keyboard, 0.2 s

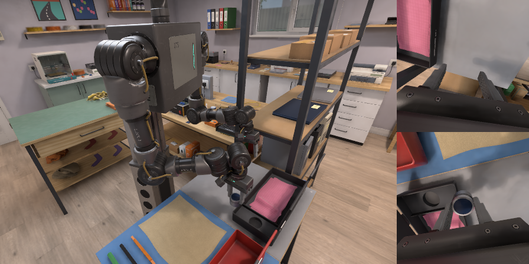R 124 616 550, 1 100 2, -73 -1 68, 45. L 232 591 814, 13 99 -10, -72 16 67, 70. Base. Camera 706, -2 49 87, 100 4 0

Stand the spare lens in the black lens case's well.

R> d17 r1 s16 x8
